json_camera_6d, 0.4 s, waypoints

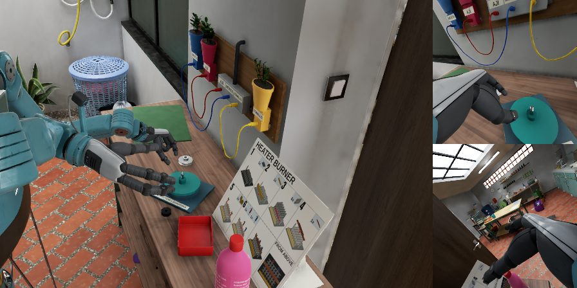R -106 38 721, 89 5 46, 36 54 -76, 96, tips 15 -12 123, 21 106 124, 4 106 125. L -155 44 1307, 42 84 33, -37 49 -79, 26, tips 15 -18 124, 15 -75 125, 6 -43 74. Base. Camera 877, 5 -84 -54
{"right": {"position": [-0.106, 0.038, 0.721], "rotation": [0.287, -0.839, -0.463, 0.359, 0.542, -0.760], "gripper": 0.096, "thumb": [0.015, -0.012, 0.123], "index": [0.021, 0.106, 0.124], "middle": [0.004, 0.106, 0.125]}, "left": {"position": [-0.155, 0.044, 1.307], "rotation": [0.826, -0.208, -0.524, -0.374, 0.494, -0.785], "gripper": 0.026, "thumb": [0.015, -0.018, 0.124], "index": [0.015, -0.075, 0.125], "middle": [0.006, -0.043, 0.074]}, "base": [0.000, 0.000, 0.000]}

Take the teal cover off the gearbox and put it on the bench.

{"right": {"position": [-0.106, 0.038, 0.721], "rotation": [0.286, -0.838, -0.464, 0.358, 0.543, -0.760], "gripper": 0.096, "thumb": [0.015, -0.012, 0.123], "index": [0.021, 0.106, 0.124], "middle": [0.004, 0.106, 0.125]}, "left": {"position": [-0.145, 0.080, 1.303], "rotation": [0.823, -0.206, -0.529, -0.381, 0.490, -0.784], "gripper": 0.026, "thumb": [0.015, -0.019, 0.125], "index": [0.015, -0.075, 0.125], "middle": [0.006, -0.044, 0.074]}, "base": [0.000, 0.001, 0.000]}
